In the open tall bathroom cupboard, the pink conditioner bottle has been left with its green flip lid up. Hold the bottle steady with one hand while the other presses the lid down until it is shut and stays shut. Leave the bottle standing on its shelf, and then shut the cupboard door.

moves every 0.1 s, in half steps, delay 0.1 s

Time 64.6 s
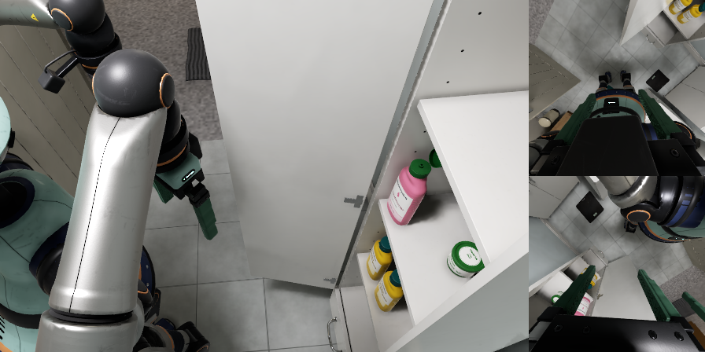C555 R469616316500600500424500565080e458591254 L437628370500600500576500435080e372584395

hold
R503504504503504504500 L504502499502502498500
R505512507506510509500e528516495 L512504500503504493500
R510522510509518515500e539524491 L522506498504508489500
R515526516511524518500 L530506497504510485500
R518528519514526522500 L530508497505512483500
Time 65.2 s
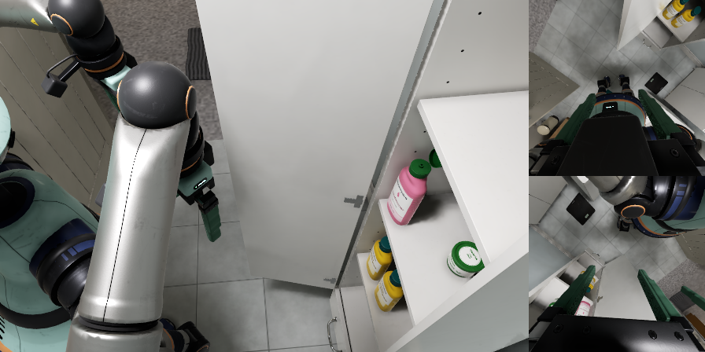C555 R471620318490599507434488574080e464595252 L441629370508600502572496431080e372584395

R518528519516526522500 L528508499505512483500
R519526517516526522500 L530508499505512483500
R521524517514526522500 L532508499505512483496
R523524518514526522500 L532508499505512483500
R526522520514526520500 L530508499505510483493
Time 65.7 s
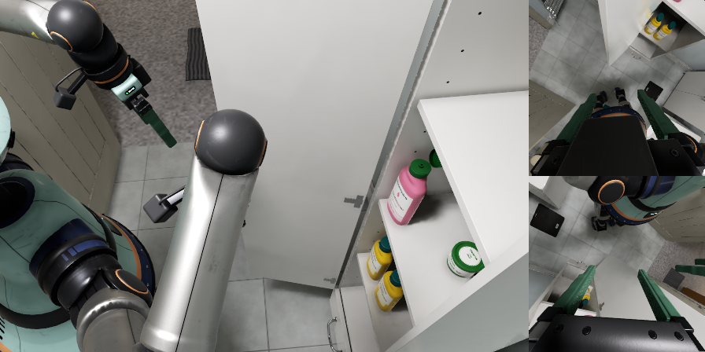C555 R477627323473593525459465584080e471603248 L450631369524597506563489423076e372584396

R527522518514526520500e515530483 L530506497505510483500
R529522517514528522500 L530506497507512483493
R531520517514526522500 L530508497507512483500
R533518517514526522500 L530508497506512485494e496498499
R535518516514526522500 L530506497505512483500
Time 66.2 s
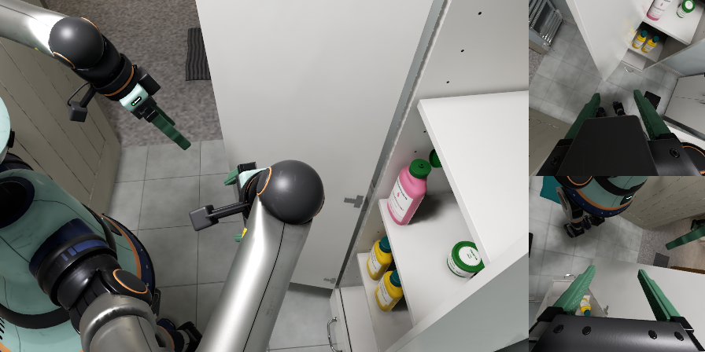C555 R485633328463582545490449585080e476613244 L458633369540591508552484416057e371584397

R535518516514526522497 L530506497505512483493
R537516516514526520500 L530506497505510483500
R539516516514526520496e506532489 L530506499505510483494
R539516516514526522500e504528489 L530506497505512483500
R539516516514526522500e502526489 L530506497505512483493
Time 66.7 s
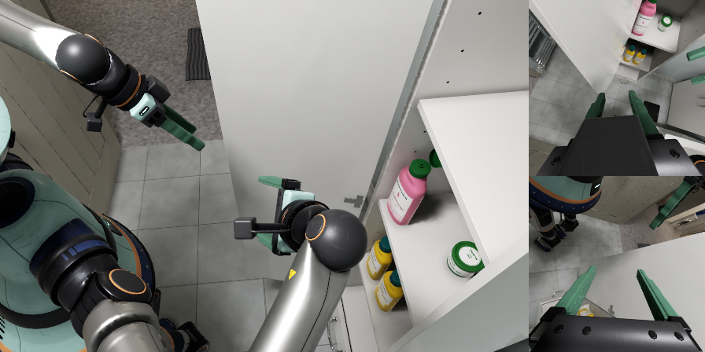C555 R496637332461566564523439576076e479623240 L466635368555583507539482410044e371585398

R541514515514526522500 L530506497505512483500
R543514515512526522500 L530506497507512483494
R545514515512526522500 L530506497507510483500
R547514514514526522496 L530506495506510485493
R549514514514526522500 L530506495506512485500
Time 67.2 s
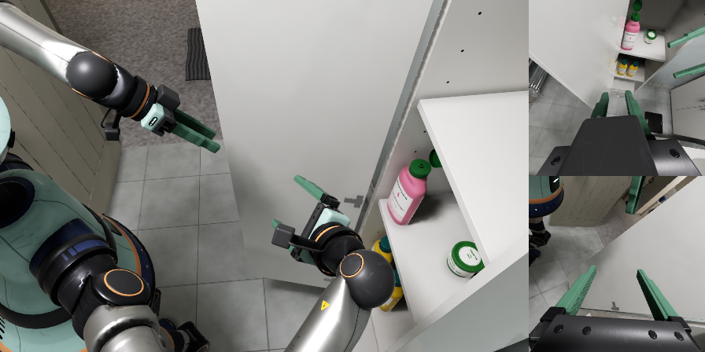C555 R508641336467549581553439559072e480628238 L475637367568573505527482405024e372585398

R549514514512526522500 L530508497505512483494
R551514514512526522500 L530506497505512483500
R553516513512526522500 L530504495505512483493
R553516513514526522500 L530506495505510483500e504496487
R555514513514526524497 L528504497505510483497e503494483
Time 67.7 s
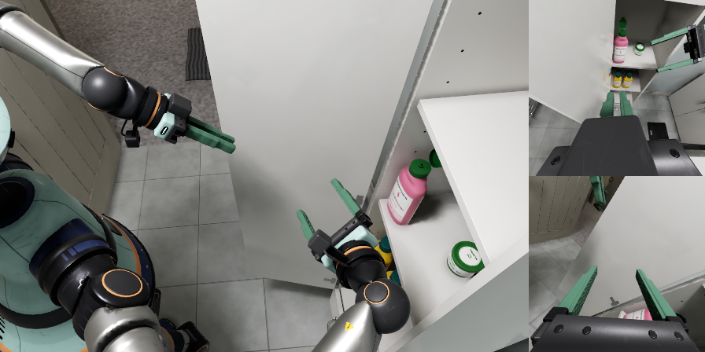C555 R523645340479532593577447535072e481632238 L483639366579561501513484402011e374586397

R557514513512526522500 L528504495505512483500e505494483
R559518512512528522497 L528504495507512483495e510500488
R559520512512528522500 L528504497507512483500e513504496
R561518512512526522500 L528506497505512483500
R563520513512526524500 L530506495505512483500
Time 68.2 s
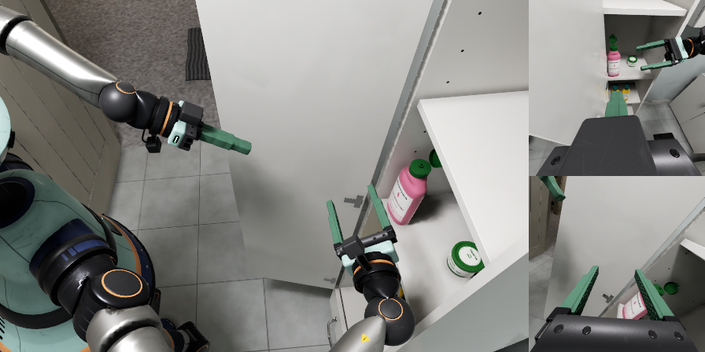C555 R539650343498518598593464508068e485636240 L491640365588548494500489401000e377586395

R565522513512528522500 L528506495506512485500
R567524515510528523500 L527502493505512483500
R567526515510528523500 L528500495505510481500
R571530514512528524500 L530502495505512481500
R573532514512528524500 L530502495507512483500
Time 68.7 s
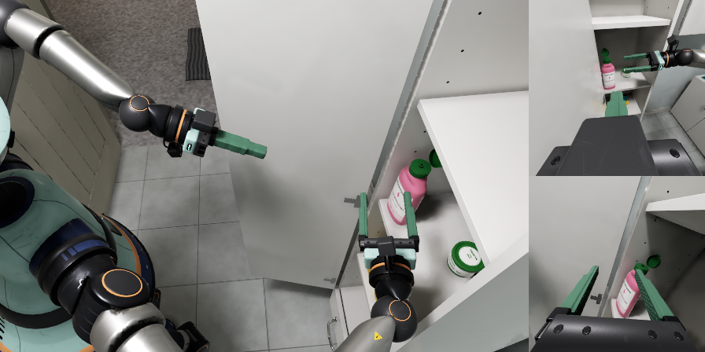C555 R557657347520509598597486481068e490643244 L498641363593534487488495401000e386597407

R567530513510526521500 L526502498506510485500
R555526511507520515500 L520502497504508487500
R534516506504512510500 L510502498503506491500
L504500499501502496500
R502500500500502500500
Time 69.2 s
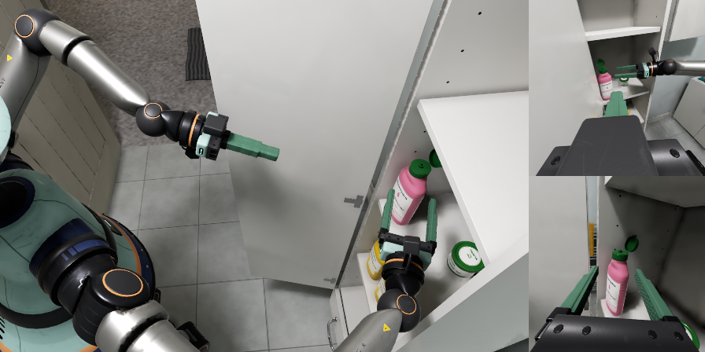C555 R570662349533507594594500466068e494649249 L503642363595526482481500402000e390606412

R500500500500502500500
R500500500
hold
hold
R506498511
R513494528
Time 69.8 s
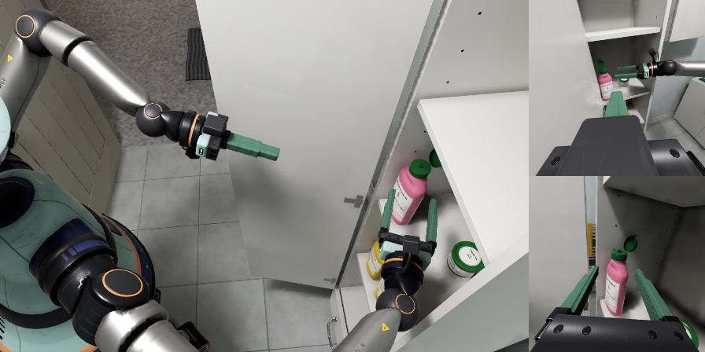C555 R570662349534507594594500466068e494650249 L503642362595526482481500402000e390606412

R518494548
R522496559500500500495
R523500561
R520502555500500500495
R516502544
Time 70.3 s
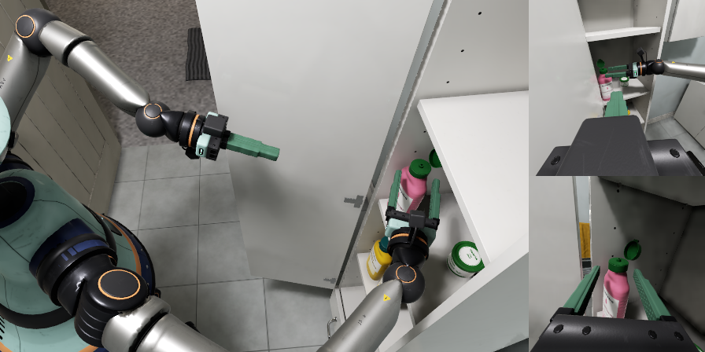C555 R575661363534507594594500466059e501659262 L503642362595526482482500402000e390606412

R509502529
R505502515
R501500506
hold
R500500500500500500472
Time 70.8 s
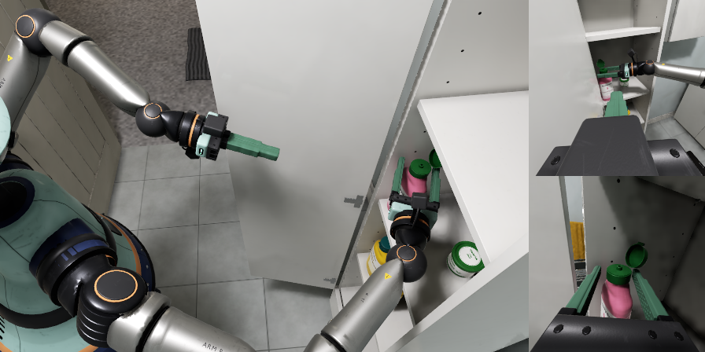C555 R577662369534507594594500466058e503660266 L503642362595526482481500402000e390606412

hold
hold
hold
hold
hold
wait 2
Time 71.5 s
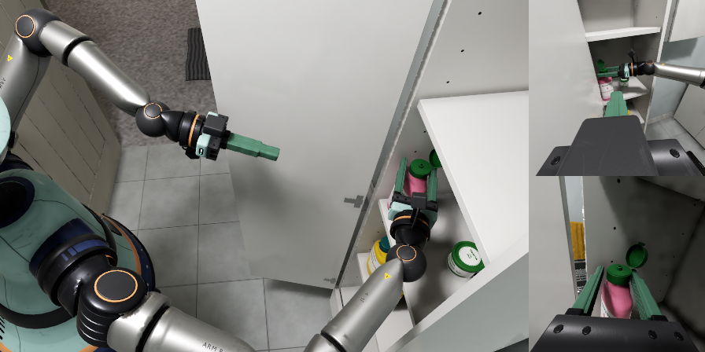C555 R577662369534507594594500466040e503660266 L503642362595526482481500402000e390606412

hold
hold
R499494496
R497486492
R480478487500494500500
R455478483500488500500
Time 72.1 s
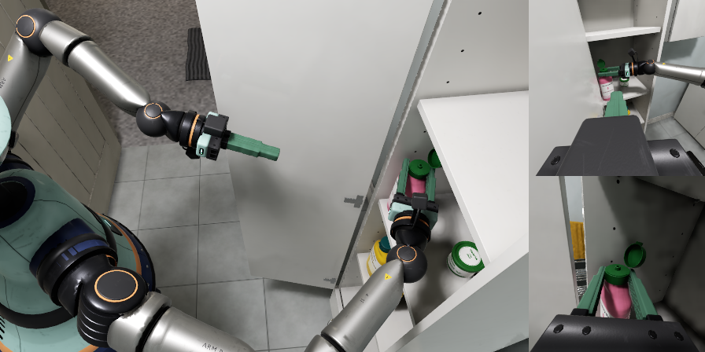C555 R576660367533507594594500466040e502658264 L503642363595526482481500402000e390606412

R429486478500482500500
R410492475502476500500
R402496474502474500500
R402498474500474498500
R402498474500472498500
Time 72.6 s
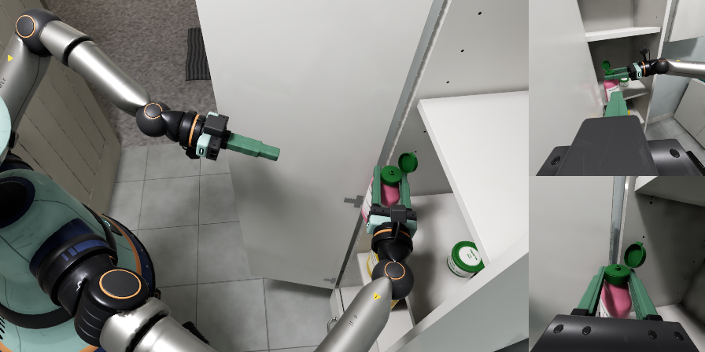C555 R552658361512508599599500487040e495650250 L503642362595526482481500402000e390606412

R402496474502472500500
R400498473502474500500
R400498473500474500500
R402498472500472500500
R404498472500472500500
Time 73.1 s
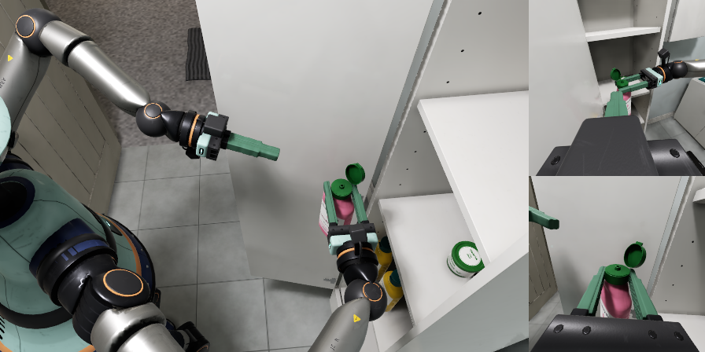C555 R525658354488507599599500512040e487639242 L503642362595526482481500402000e390606412

R419498475502478500500e477484482
R436496483502482500500
R464496490
L500500500
hold
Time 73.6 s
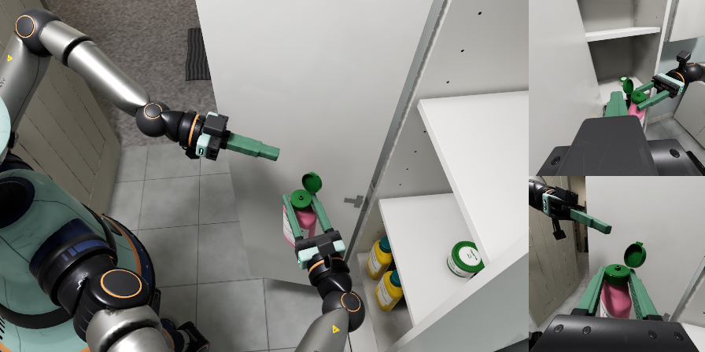C555 R512658350476507597597500524040e483636239 L503642362595526482481500402000e390606412

hold
L518502497
L539506493
R500500500 L555510491
L561512490
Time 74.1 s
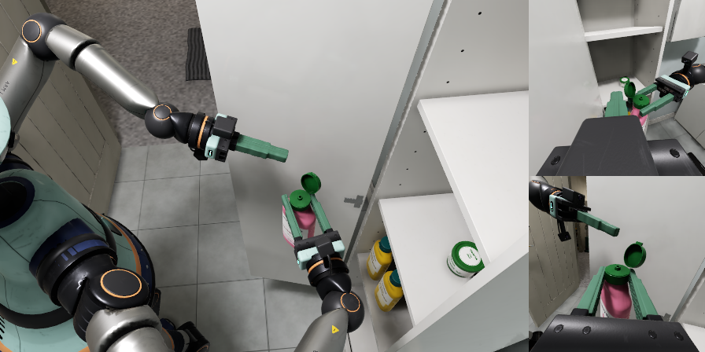C555 R512658350476507597597500524040e483636239 L510643361595526482481500402000e395608408

L561512490
L555514489e542530471
L542512483
L523508478
L496502474
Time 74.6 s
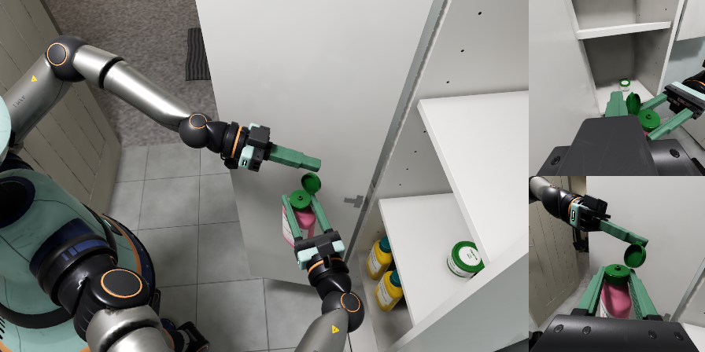C555 R512658350476507597597500524040e483636239 L523647357595526482481500402000e405614400

L479498471
L472500466
L472504464
L475504470500502500500
L477502473
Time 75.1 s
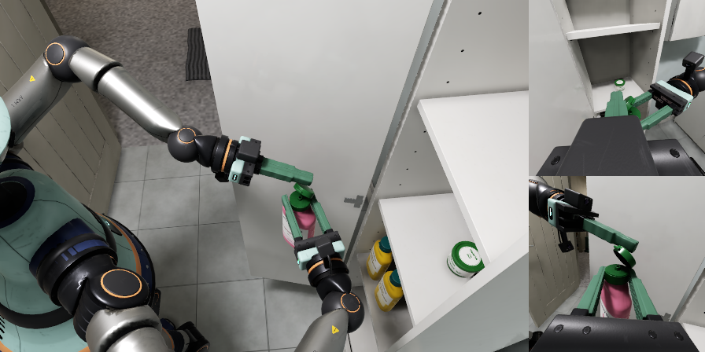C555 R512658350476507597597500524040e483636239 L517647349595526482481500402000e404613400

L480506477
L484510480
L490514488
L495516493
L498516498
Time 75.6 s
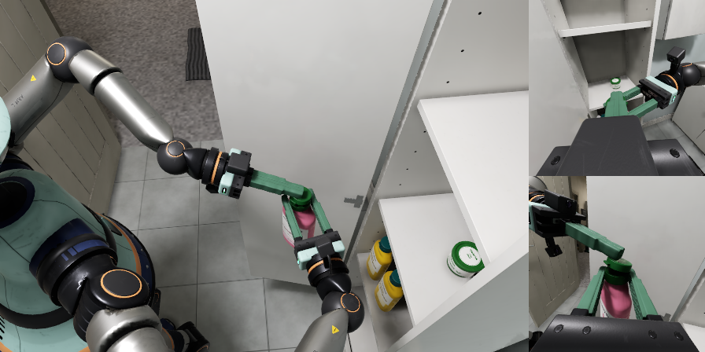C555 R512658350476507597597500524040e483636239 L513649345595526482481500402000e405614401

L498512500
hold
hold
L500492500
L498482500
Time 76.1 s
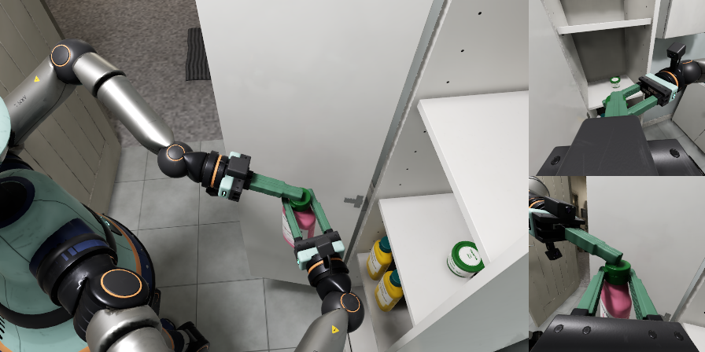C555 R512658350476507597597500524040e483636239 L513650345595526481481500402000e405615401

L490472502
L482472503
L488484502
L496494501
hold
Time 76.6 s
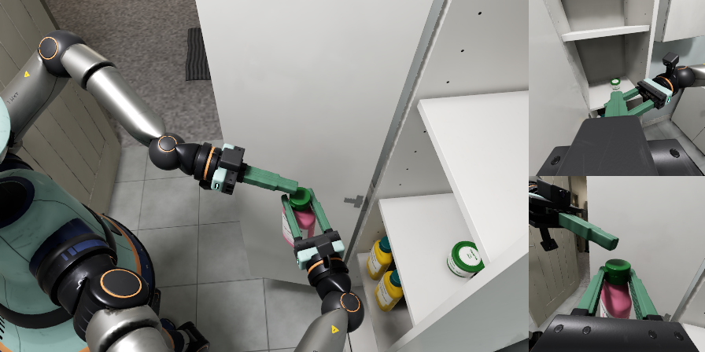C555 R512658350476507597597500524040e483636239 L511645345595526481481500402000e402611402

hold
R523498506500506500500 L485496505
R549500514500512500500 L467490508
R571500522500518500500 L451486510e465474520
R586500526500524500500 L440486514500498502500e457468524
R590498525500526500500 L431492522499496506500e450466527
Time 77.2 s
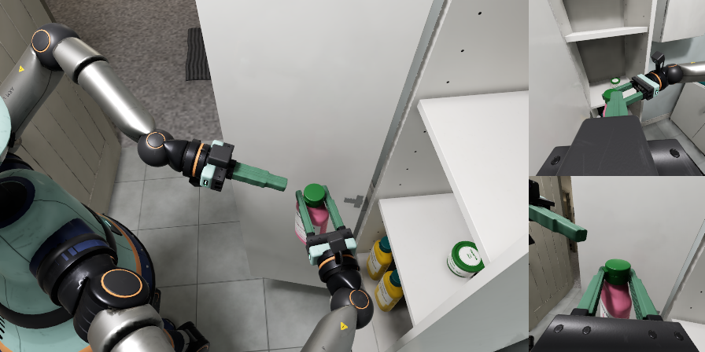C555 R524658353486507599599500514040e487640242 L502643347595526482481500402000e395606406

R592498525500524500500 L428498531498496511500
R592498525500524500500 L429506538498496513500
R594498526500526500500 L432512544498496513500
R592498525500526500500 L437518547498498511500
R592498525500526500500 L440520551497500509500
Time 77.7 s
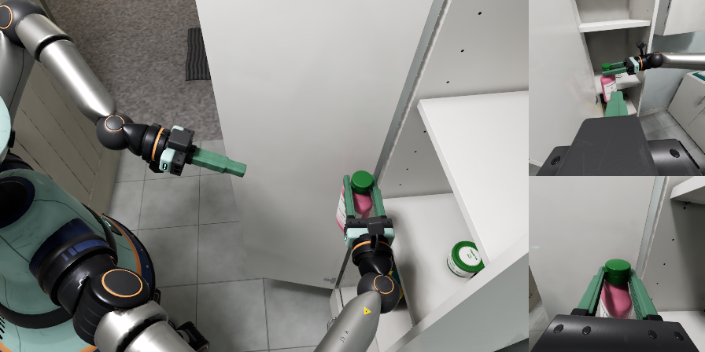C555 R551658361511507599599500489040e495651250 L482644358592535485485496401000e379600415

R594498525500526500500 L442522553497500507500e434504542
R592496525500526500500 L445522556497500507500
R587500524500524500500 L447522558499502504500
R577502521500522500500 L452522561498504502500
R547508512 L459524566498504502500
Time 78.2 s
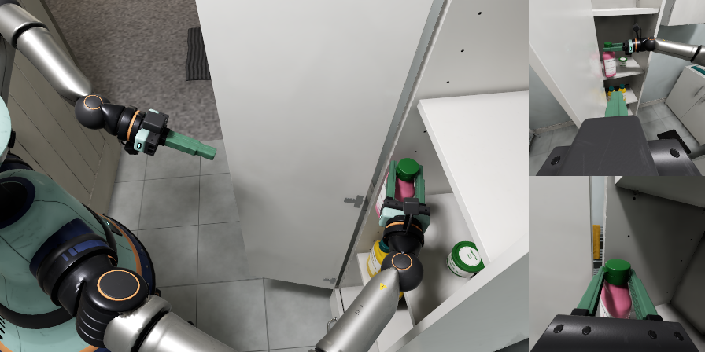C555 R573659366530507595595500470040e502659264 L468650372591538483484493402000e361605427

R517514503 L465522569498506502500
R502514498500502498500 L476518571500508500500
R498508498 L488516573500508498500
R500504500 L505512574499508496500
R500502500500500500520 L520508572499510494500
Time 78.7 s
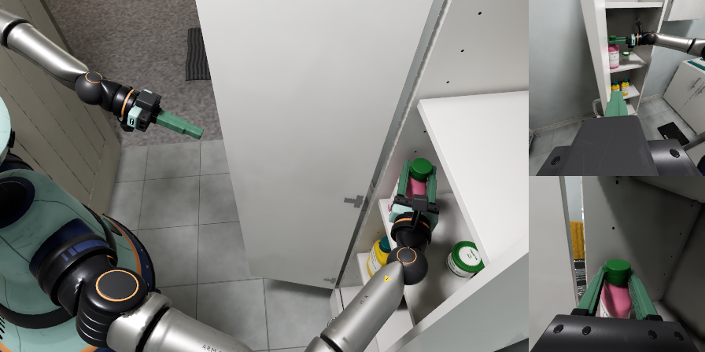C555 R577662367534507594594500466040e502661265 L461655391590538476478492403000e346611433

L536502569501512494500
R500502500500500500520 L547496559501512492500
R500502500 L557486549500514490500
R498502498 L563482534500516490500
R493500483 L565474503502516487500
